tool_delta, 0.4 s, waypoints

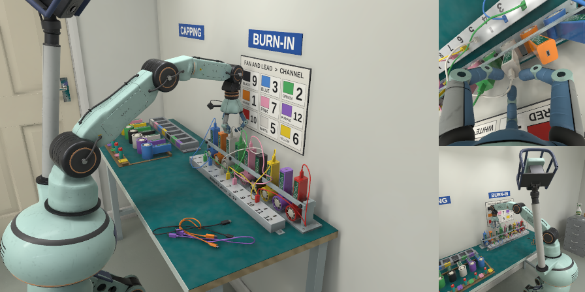R 48 496 1432, -1 100 0, 51 0 86, 28, tips 0 -23 133, 19 11 132, -19 11 132. Base. Camera 683, 0 37 93, 100 1 0

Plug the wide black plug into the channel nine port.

R534468446499500509498t500501500i499500500m501500500 B500500500
